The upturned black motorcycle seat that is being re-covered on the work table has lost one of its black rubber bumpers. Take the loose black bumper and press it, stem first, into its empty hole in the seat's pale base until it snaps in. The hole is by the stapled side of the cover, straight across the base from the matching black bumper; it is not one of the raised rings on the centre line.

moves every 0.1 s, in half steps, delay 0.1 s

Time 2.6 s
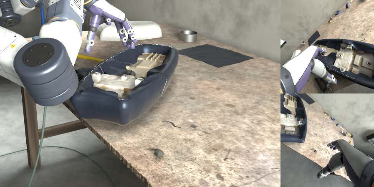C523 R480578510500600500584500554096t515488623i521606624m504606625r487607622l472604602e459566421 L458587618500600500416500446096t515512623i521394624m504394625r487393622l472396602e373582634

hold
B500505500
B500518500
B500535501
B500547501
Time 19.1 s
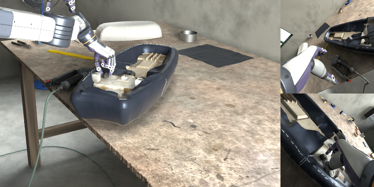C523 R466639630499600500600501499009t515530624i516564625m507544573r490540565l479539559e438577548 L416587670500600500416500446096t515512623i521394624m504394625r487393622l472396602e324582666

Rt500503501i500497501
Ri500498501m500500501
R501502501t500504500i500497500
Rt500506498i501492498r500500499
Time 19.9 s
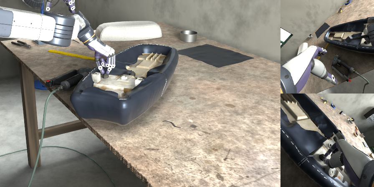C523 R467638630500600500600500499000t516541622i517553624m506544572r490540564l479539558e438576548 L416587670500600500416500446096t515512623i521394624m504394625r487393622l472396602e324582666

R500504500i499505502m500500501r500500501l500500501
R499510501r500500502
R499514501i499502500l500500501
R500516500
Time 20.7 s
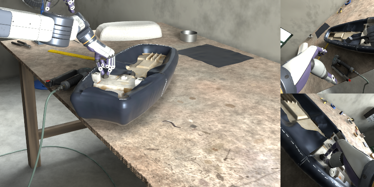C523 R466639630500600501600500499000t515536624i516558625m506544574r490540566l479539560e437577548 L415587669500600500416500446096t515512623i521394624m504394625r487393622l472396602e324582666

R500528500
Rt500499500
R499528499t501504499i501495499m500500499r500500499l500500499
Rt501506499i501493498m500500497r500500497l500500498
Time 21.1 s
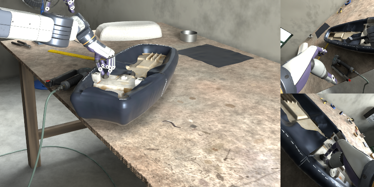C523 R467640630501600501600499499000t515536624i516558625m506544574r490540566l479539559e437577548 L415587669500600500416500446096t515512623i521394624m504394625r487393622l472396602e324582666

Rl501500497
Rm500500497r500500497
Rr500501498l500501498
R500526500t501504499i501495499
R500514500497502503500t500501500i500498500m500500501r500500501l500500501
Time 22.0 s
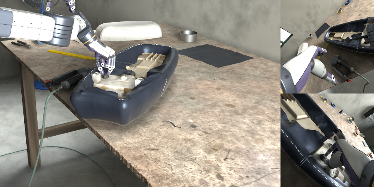C523 R467639630499600499600501498006t515532624i515561625m507544571r490540563l479539557e437577548 L416587670500600500416500446096t515512623i521394624m504394625r487393622l472396602e325582666

Ri499511500m500500502r500500502l500500502
Rt500495501i500506500
Ri500501500m500500502r500500502
Ri500498500
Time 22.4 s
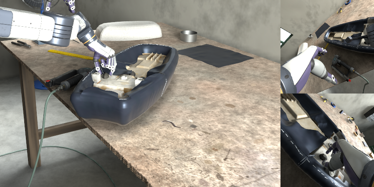C523 R466639630499600499600501498017t515525625i515569625m507544573r490540565l479539559e437577549 L416587670500600500416500446096t515512623i521394624m504394625r487393622l472396602e325582666

R500504500t500501500
R500512500500498497500i500499500
R500516500501498496500t500507500i500495500
R501512501t500506500
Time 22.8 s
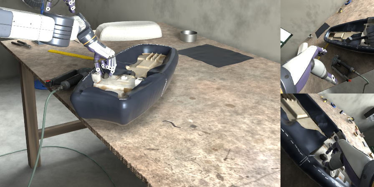C523 R466641630500600499600500499013t515527625i515567625m507544574r490540566l479539559e437578549 L416587670500600500416500446096t515512623i521394624m504394625r487393622l472396602e325582666

R501506501t500506500i500495500
Rt500503499i500499500
Rt501509497i501493498m500500499r500500499l500500499
Rt502515495i502487496m500500497r500500497l501500497
Rt502519494i503483494
R501498499m500500497r500500497l501501497
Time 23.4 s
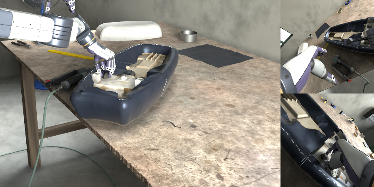C523 R466642630501600500600499499008t515530624i515563625m507544572r490540564l479539557e437578549 L416587670500600500416500446096t515512623i521394624m504394625r487393622l472396602e324582666

R503496500m500500497r500500497
R501494501m500500497r500500497l500500498
Rm500500497r500500497l500500498
hold
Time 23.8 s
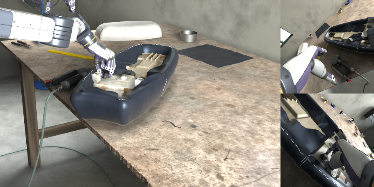C523 R467641630500600500600500498008t515530624i516563625m507544568r490540560l479540554e437578548 L416587670500600500416500446096t515512623i521394624m504394625r487393622l472396602e324582666

Rm500500497r500501497l500501498
hold
Ri502485495m500500497l500501498
Rt501514496i501488497
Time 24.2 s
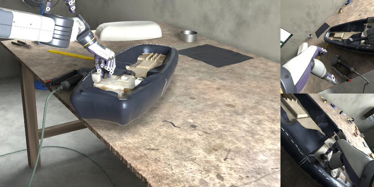C523 R467641630500600500600500498008t515530624i516563625m507544565r491541557l479541552e437578548 L416587670500600500416500446096t515512623i521394624m504394625r487393622l472396602e325582666

R500498500t500505499i500496499m500500501l500500501
R500500500t500499500i500501500r500500501
Rt501497500i501503500
R500498500t501495500i501505500
R500488500t500494500i500506500m500500502r500500502l500500502
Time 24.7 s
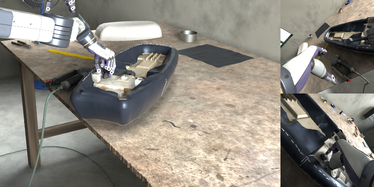C523 R467641630501600500600499499012t515527625i516565625m507544566r491541558l478541553e437578549 L416587670500600500416500446096t515512623i521394624m504394625r487393622l472396602e325582666

R500472500t499496500i499503500m499500506
R500452500t500499500i499501500r500499506l501498503
R499434499m500500505l501498503
R490420494r499500504l500499504
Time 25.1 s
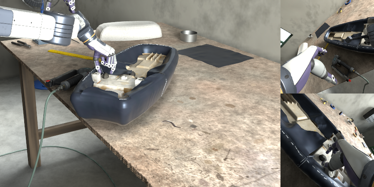C523 R467635630501600500600499499019t515523625i515570625m506544571r491540563l479540556e439573548 L416587670500600500416500446096t515512623i521394624m504394625r487393622l472396602e324582666

R484414485m500500502r499500502
R472422478l500500502
R461434471r500500501e527462476
R458450469m500500501e524466476
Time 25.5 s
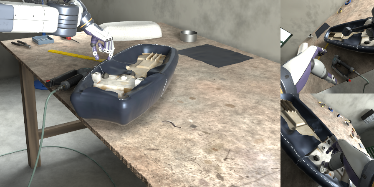C523 R463620628501600500600499499018t515524625i515570625m506544573r490540566l478539559e444566544 L416587670500600500416500446096t515512623i521394624m504394625r487393622l472396602e324582666

R463460470e520468480
R469470475e515480484
R475474480e509490490
R478480483e507494493
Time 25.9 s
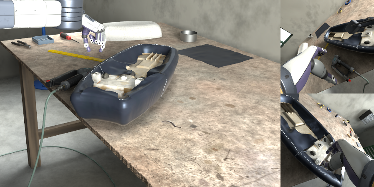C523 R455611622501600500600499499018t515524625i515570625m506544574r490540566l479539559e448562540 L416587670500600500416500446096t515512623i521394624m504394625r487393622l472396602e325582666

R481482486
hold
R496494496
hold
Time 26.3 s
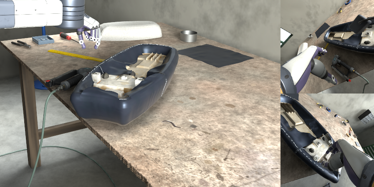C523 R453609620501600500600499499018t515524625i515570625m506544574r490540566l479539559e448561539 L416587670500600500416500446096t515512623i521394624m504394625r487393622l472396602e325582666

hold
hold
hold
hold
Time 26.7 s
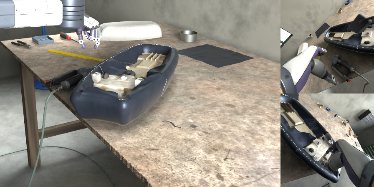C523 R453609620501600500600499499018t515524625i515570625m506544574r490540566l479539559e448560539 L416587670500600500416500446096t515512623i521394624m504394625r487393622l472396602e325582666

hold
hold
hold
hold
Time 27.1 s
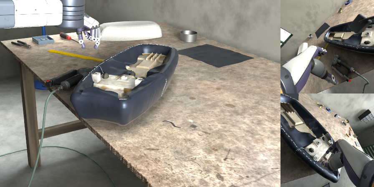C523 R453609620501600500600499499018t515524625i515570625m506544574r490540566l479539559e448561539 L416587670500600500416500446096t515512623i521394624m504394625r487393622l472396602e325582666

done
